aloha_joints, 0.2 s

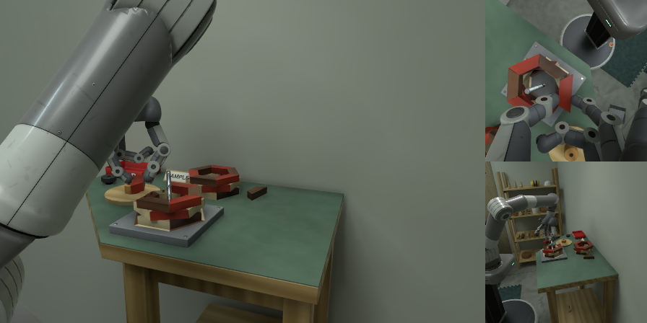R joints 31 38 89 99 -76 120 -118, 436 197 111, -16 -20 -97, -78 63 0, 19, tips 0 -24 176, 30 126 155, 0 18 177, -30 -25 119. Torso joints 588. Camera -18 -446 336, 76 60 -25, 62 -78 1
[0.546, 0.657, 1.555, 1.728, -1.321, 2.089, -2.067, 0.12, 0.000, -0.024, 0.176, 0.030, 0.126, 0.155, 0.000, 0.018, 0.177, -0.030, -0.025, 0.119, 0.588]

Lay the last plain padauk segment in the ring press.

[0.551, 0.666, 1.552, 1.740, -1.318, 2.072, -2.044, 0.02, 0.000, -0.014, 0.173, 0.030, 0.127, 0.156, 0.000, 0.006, 0.173, -0.030, -0.025, 0.119, 0.588]
